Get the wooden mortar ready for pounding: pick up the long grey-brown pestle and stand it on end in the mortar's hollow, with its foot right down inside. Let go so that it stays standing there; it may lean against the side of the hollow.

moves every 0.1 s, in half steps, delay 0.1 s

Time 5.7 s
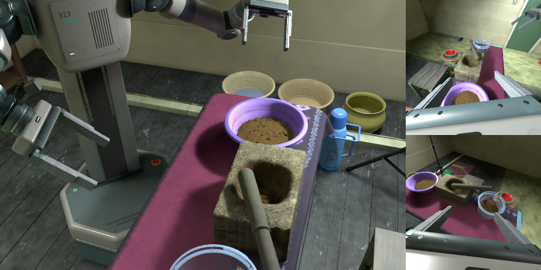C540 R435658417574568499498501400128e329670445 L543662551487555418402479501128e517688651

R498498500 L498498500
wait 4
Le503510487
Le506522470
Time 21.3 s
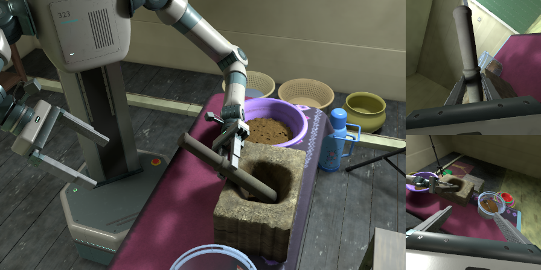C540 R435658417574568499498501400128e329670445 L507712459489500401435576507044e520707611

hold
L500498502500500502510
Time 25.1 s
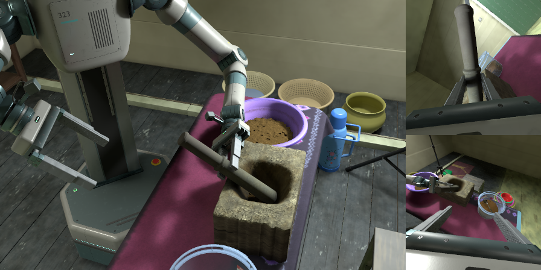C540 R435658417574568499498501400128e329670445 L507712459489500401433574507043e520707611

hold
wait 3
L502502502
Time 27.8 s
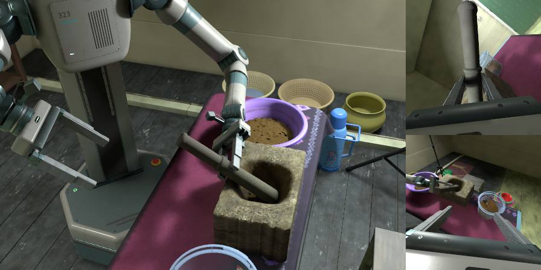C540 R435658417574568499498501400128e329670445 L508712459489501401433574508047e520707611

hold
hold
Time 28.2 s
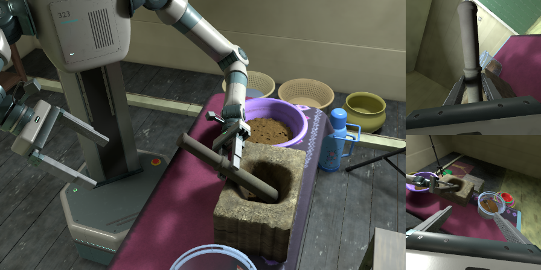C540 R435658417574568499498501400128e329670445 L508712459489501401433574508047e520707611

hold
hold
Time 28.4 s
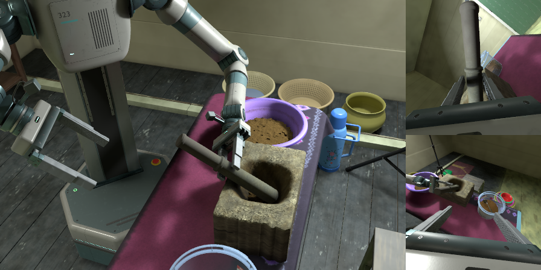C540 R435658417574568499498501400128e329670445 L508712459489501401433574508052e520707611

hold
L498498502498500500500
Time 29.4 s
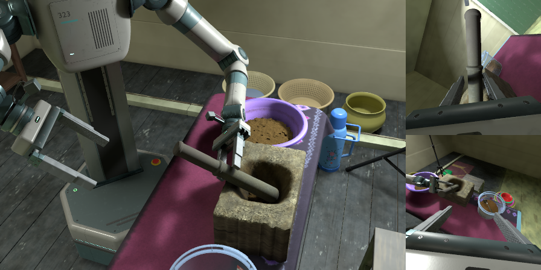C540 R435658417574568499498501400128e329670445 L508712459488501401434574509056e520707611

hold
hold
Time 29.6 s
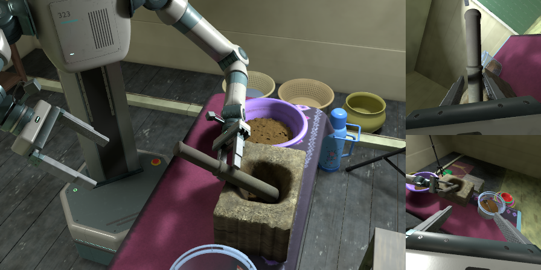C540 R435658417574568499498501400128e329670445 L508712459488501401434574509056e520707611

L498496498501492496500
L495496495504486491500
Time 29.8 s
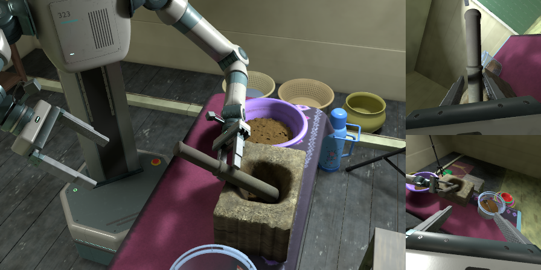C540 R435658417574568499498501400128e329670445 L508712459488501401434574509056e520707611

L492496493507478486500e387584488
L494494493511472483500e358596477
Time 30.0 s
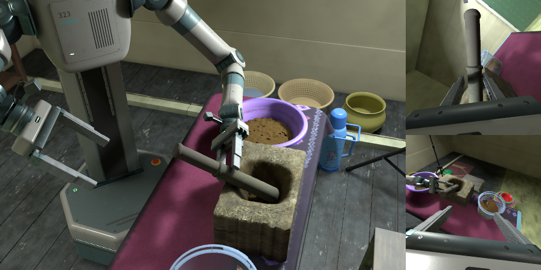C540 R435658417574568499498501400128e329670445 L507712459493503400435576507056e517709611

L497496495511470485500e339598467
L499498496511472485500e346582460
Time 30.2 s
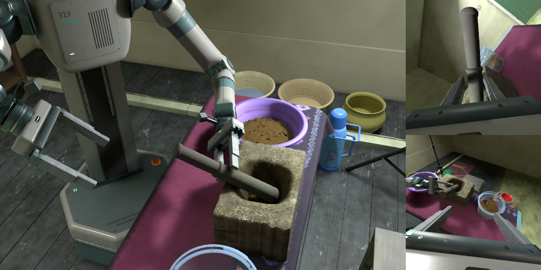C540 R435658417574568499498501400128e329669445 L507712458500506400439579505055e507717610

L502500498508480490500
L502500500505488495500
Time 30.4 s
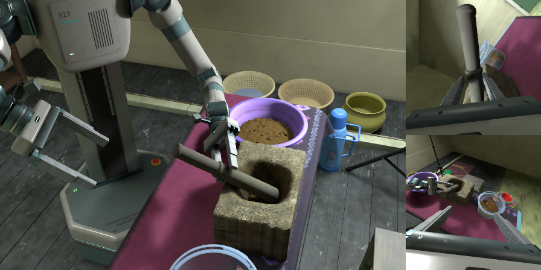C540 R435658417574568499498501400128e329669445 L507712457509510401442581502055e490726606

hold
hold
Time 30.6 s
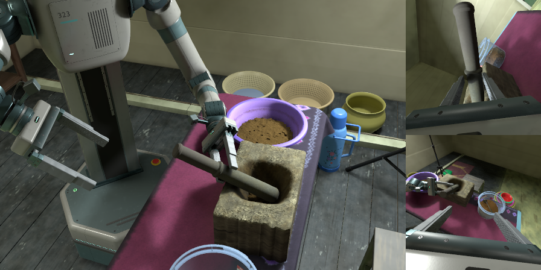C540 R435658417574568499498501400128e329669445 L507712457512510401443582502055e487727605

hold
hold
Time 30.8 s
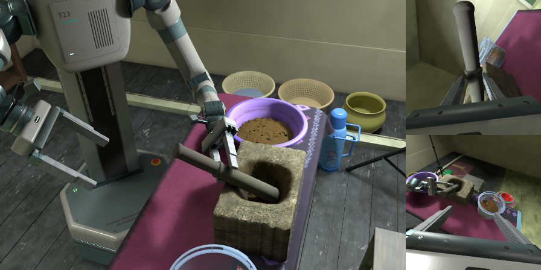C540 R435658417574568499498501400128e329669445 L507712457512511401443582502055e486727605

hold
hold
L498498500
L498498498
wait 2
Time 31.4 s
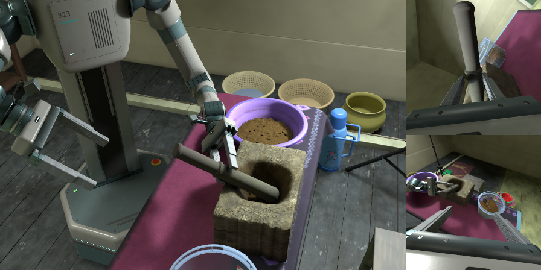C540 R435658417574568499498501400128e329669445 L507712457512510401442582502055e486728605

hold
hold
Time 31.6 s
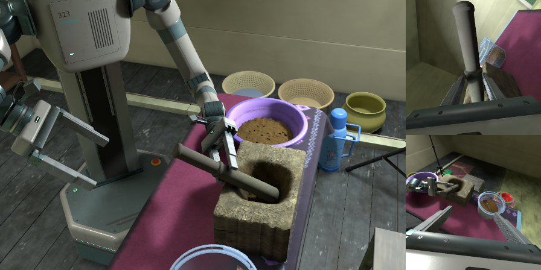C540 R435658417574568499498501400128e329669445 L507712457512510401442582502055e486728604

L500498502500500500460
L500498502500500500460
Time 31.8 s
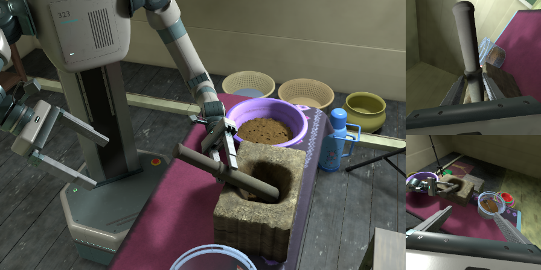C540 R435658417574568499498501400128e329669445 L507712457512511401442582502052e486728604

L502496502498500498460
L502496502498500500490
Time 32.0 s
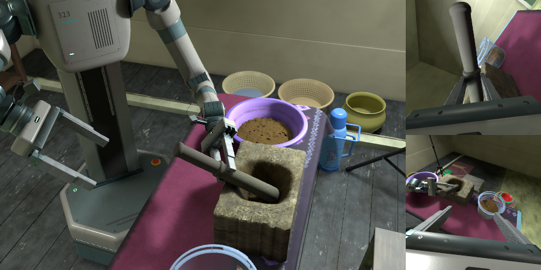C540 R435658417574568499498501400128e329670445 L507712457512511401442582502044e486728604

L502494502498500500490
L502494502500500500490
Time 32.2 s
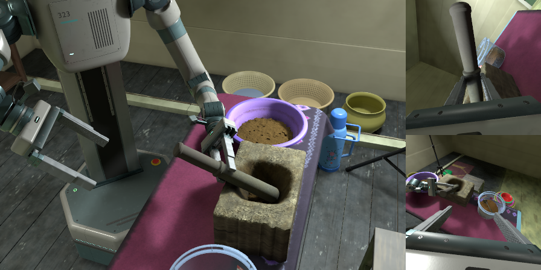C540 R435658417574568499498501400128e329669445 L507712457511510401442582502044e486728605

hold
hold
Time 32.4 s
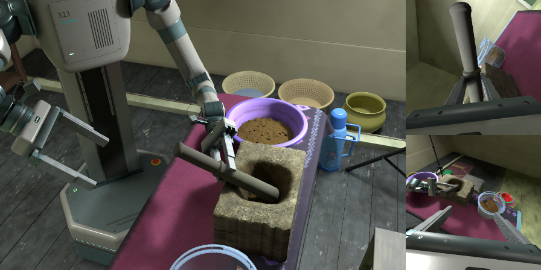C540 R435658417574568499498501400128e329669445 L507712457511511401442582502044e486727605

hold
hold
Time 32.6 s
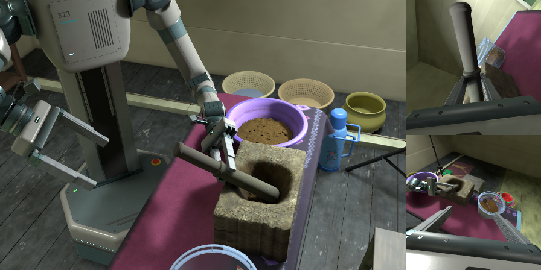C540 R435658417574568499498501400128e329669445 L507712457511511401442582503044e487727604

hold
hold
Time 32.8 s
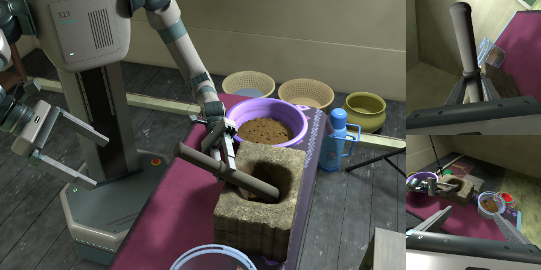C540 R435658417574568499498501400128e329669445 L507712457511511401442582503044e487727604

L504488509498504500500
L505482515499510504500e542482515
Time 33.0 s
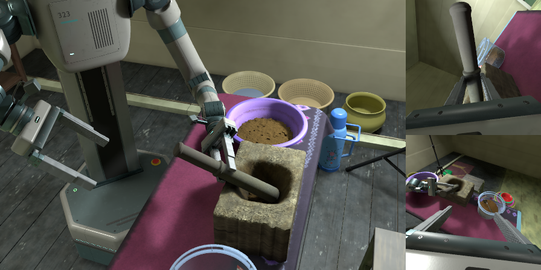C540 R435658417574568499498501400128e329669445 L507712457511511401442582503044e487727604

L505472523499516506500e571468526
L505466525499520506500e590454530
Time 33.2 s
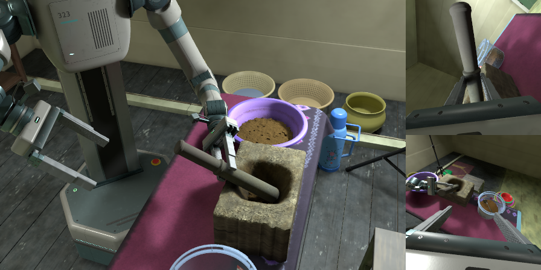C540 R435658417574568499498501400128e329669445 L507711458508511401441580505044e490726606

L503466522497522507500e599446530
L502470518497520505500e591444525
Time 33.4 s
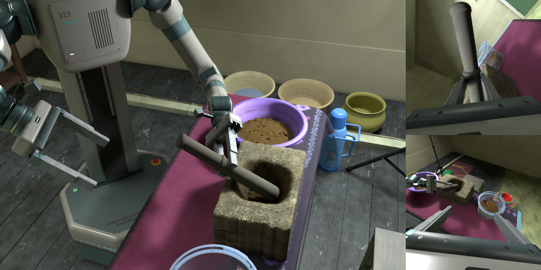C540 R435658417574568499498501400128e329670445 L508709460502512401439579508044e496723608

Le562460513
hold
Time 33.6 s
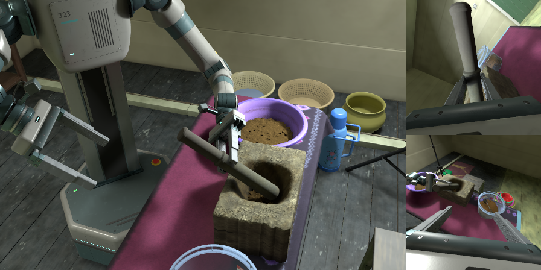C540 R435658417574568499498501400128e329669445 L508707461496511401439578511044e504719611

hold
hold
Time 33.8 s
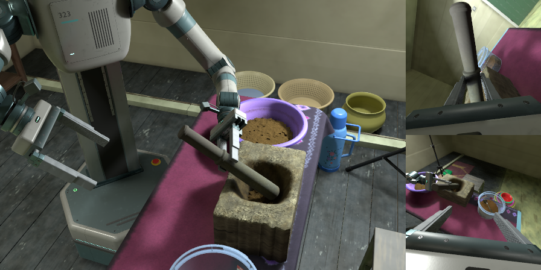C540 R435658417574568499498501400128e329669445 L508707461495511401439578512044e508716612

hold
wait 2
L499496506498508500500
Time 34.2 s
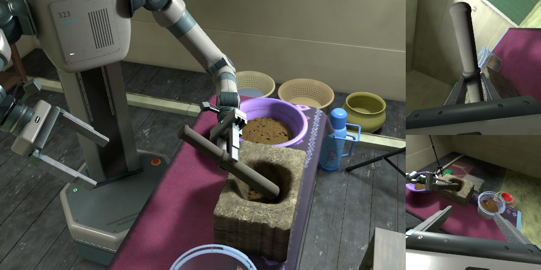C540 R435658417574568499498501400128e329669445 L508706461495511401439578512044e508716612

L503502512496512501500
L509506512498512500500
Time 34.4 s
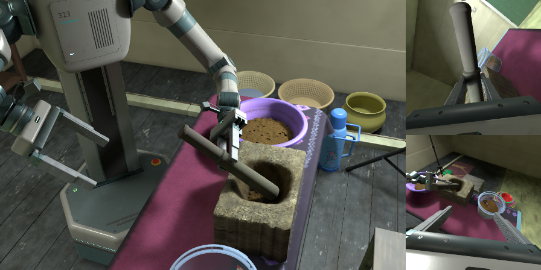C540 R435658417574568499498501400128e329669445 L508706462493510401439578512044e508715612

L512510510
L511508504500502500500
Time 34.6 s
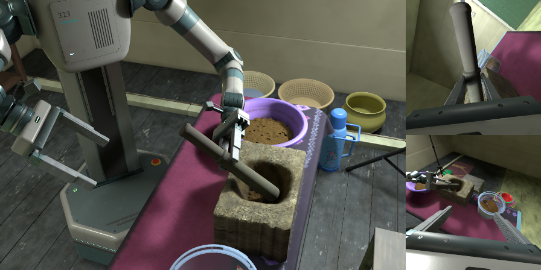C540 R435658417574568499498501400128e329669445 L509707463489509401439578514044e515710614

hold
hold
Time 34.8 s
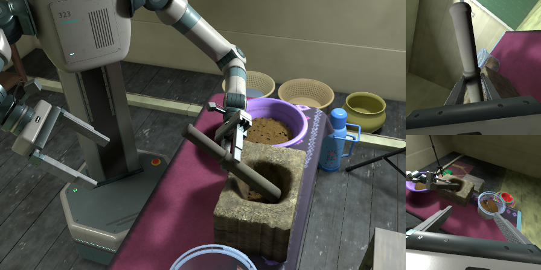C540 R435658417574568499498501400128e329669445 L509708463489510401439578515044e518708614

hold
hold
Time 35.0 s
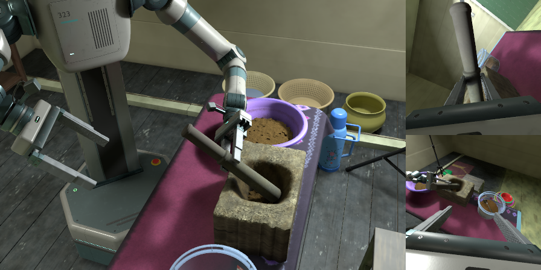C540 R435658417574568499498501400128e329669445 L509708463489510401439578515044e518707614

L498500502
L495502503
L493506504500500502500
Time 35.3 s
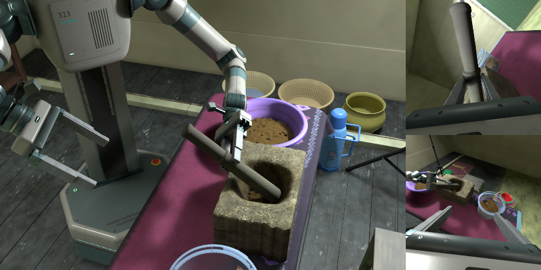C540 R435658417574568499498501400128e329669445 L509708463489509401439578515044e518707614

L490510502501500506500
L492506502502500510500
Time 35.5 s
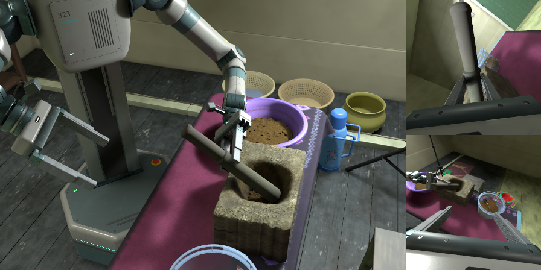C540 R435658417574568499498501400128e329669445 L509709463489510401439578515044e518708615

L494504501503500512500
L498502502503500514500
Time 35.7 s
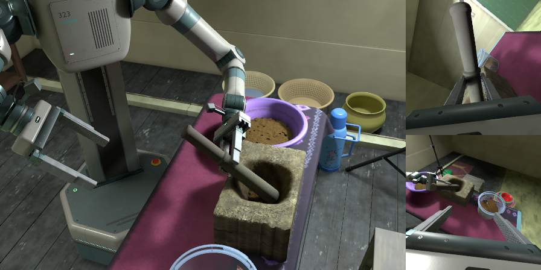C540 R435658417574568499498501400128e329669445 L508710463488510401436576515044e517708615

L498502502503500512500
L497502503
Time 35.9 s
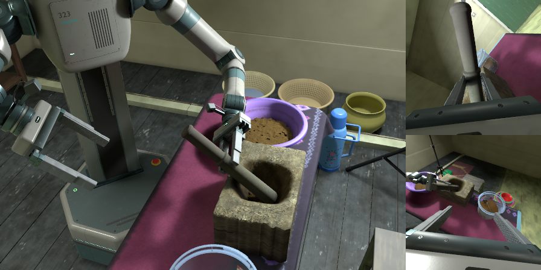C540 R435658417574568499498501400128e329669445 L508710463488511401434574516044e517708615

L497504503500500502500
hold
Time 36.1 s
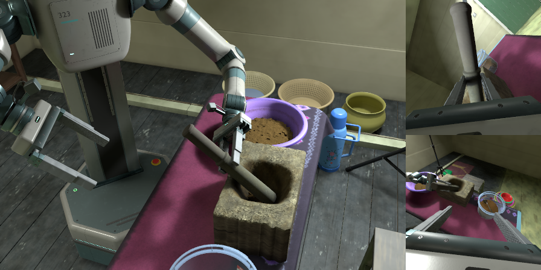C540 R435658417574568499498501400128e329669445 L508711463488511401433572516044e517708615

hold
hold
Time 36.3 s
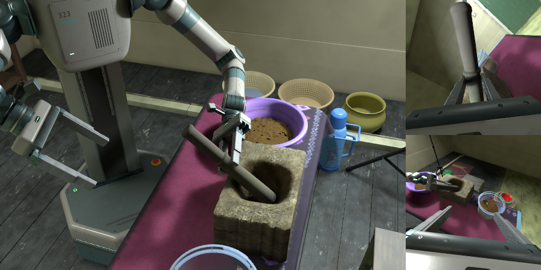C540 R435658417574568499498501400128e329669445 L508711463488510401433573516044e517708615

L500500500
hold
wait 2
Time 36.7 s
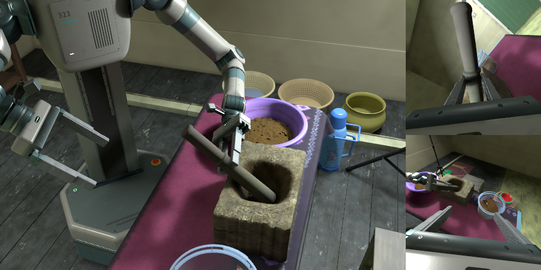C540 R435658417574568499498501400128e329670445 L508711463488510401433573516044e517708615

L495502503499500494500
L491504504498500490500
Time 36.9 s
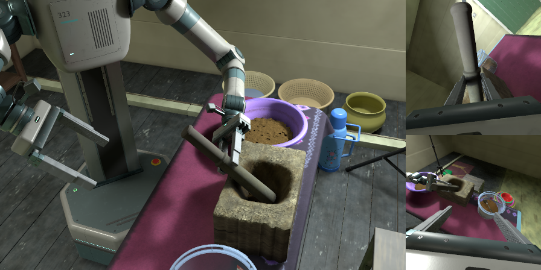C540 R435658417574568499498501400128e329670445 L508711463488510401434573516044e517708615

L493506504498500490500
L497506503
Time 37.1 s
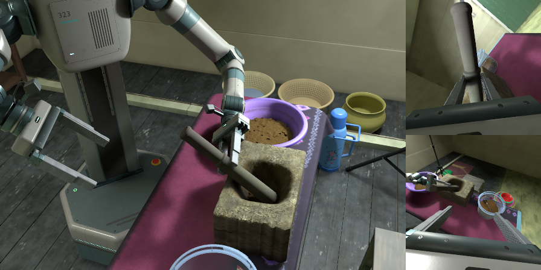C540 R435658417574568499498501400128e329670445 L507711463488510401436576515044e517709615

L498506502500500500500
hold
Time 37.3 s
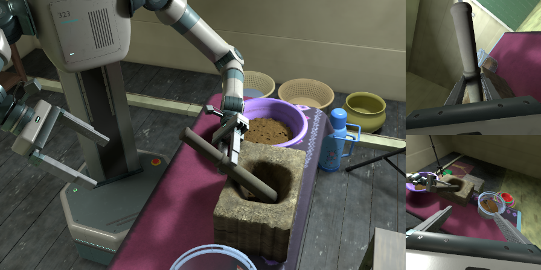C540 R435658417574568499498501400128e329669445 L507712463489509401438577514044e516709615

hold
hold
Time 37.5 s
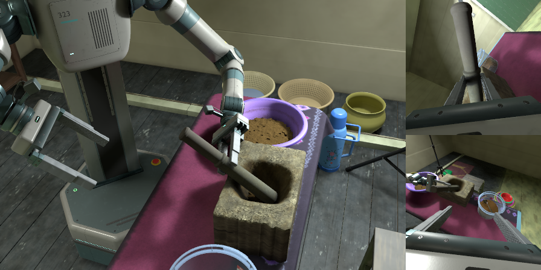C540 R435658417574568499498500400128e329669445 L507712463489509401437577514044e516709615

hold
hold
L498504500
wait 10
L498498502501500504500
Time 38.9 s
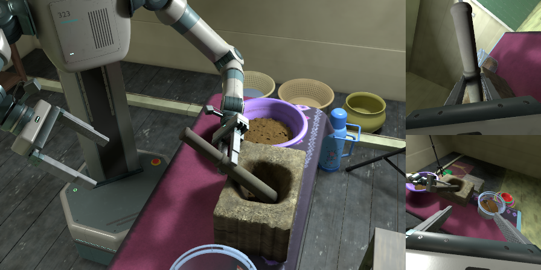C540 R435658417574568499498501400128e329669445 L507712463489509401437577514044e516709615

L500492502501500506500
L502494502
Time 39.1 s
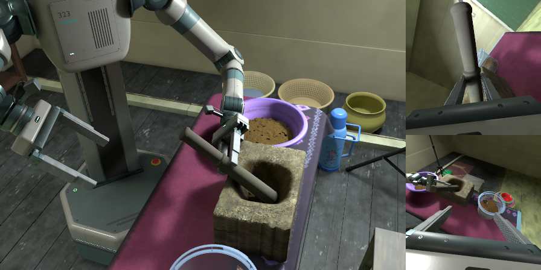C540 R435658417574568499498501400128e329669445 L507712463489509401437577514044e516709615

L502496502
L502498502
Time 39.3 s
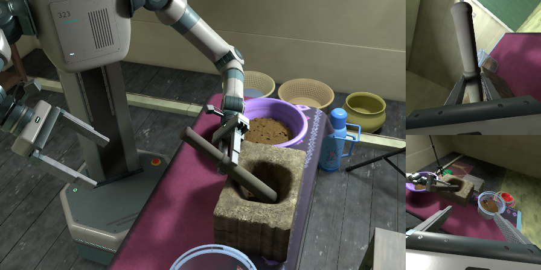C540 R435658417574568499498501400128e329669445 L508711463488509401436575515044e516709615

L502498502498500500500
hold
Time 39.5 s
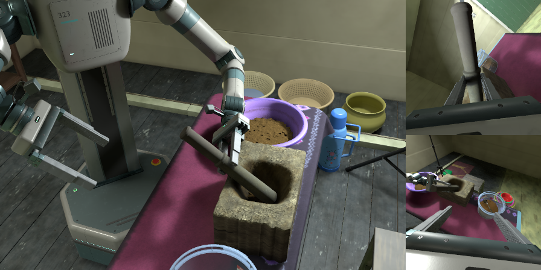C540 R435658417574568499498501400128e329669445 L508711463488509401436575515044e517709615

hold
hold
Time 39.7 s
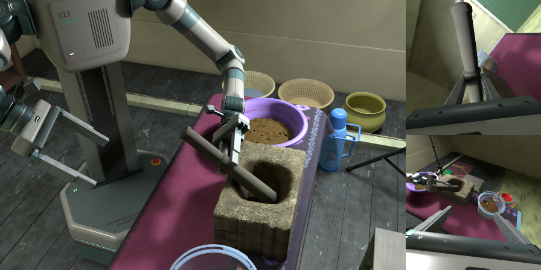C540 R435658417574568499498501400128e329669445 L508711463488509401436575514044e517708615

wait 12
L502500500500498500510
L502500500500498500503
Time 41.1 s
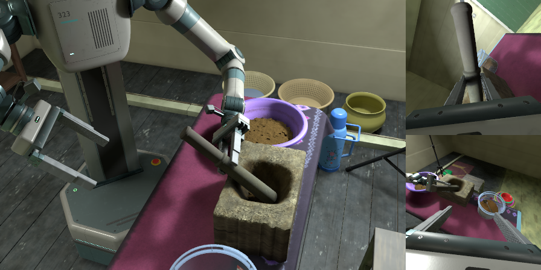C540 R435658417574568499498501400128e329669445 L508711463488509401436575514044e517708615

hold
L498498502500500500500
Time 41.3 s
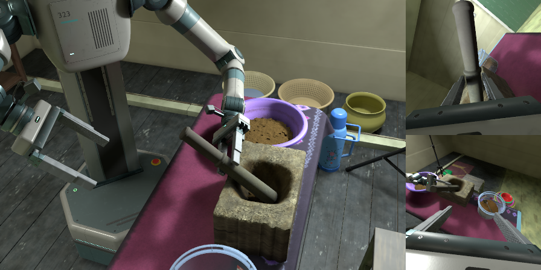C540 R435658417574568499498501400128e329669445 L508712463489509401436575514047e516709615

hold
hold
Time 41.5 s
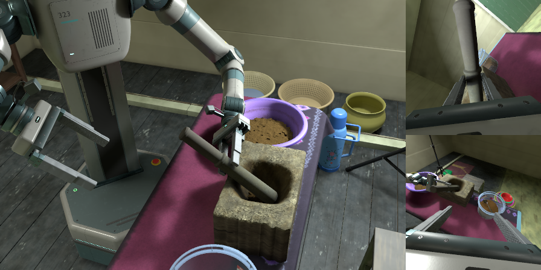C540 R435658417574568499498501400128e329669445 L508712463489509401436575514047e516709615

hold
hold
hold
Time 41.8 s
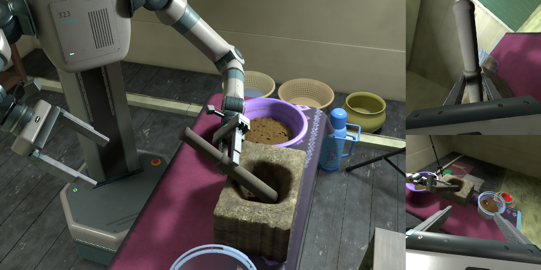C540 R435658417574568499498501400128e329669445 L508712463489509401436575514047e516709615

L500498500500500500505
hold
hold
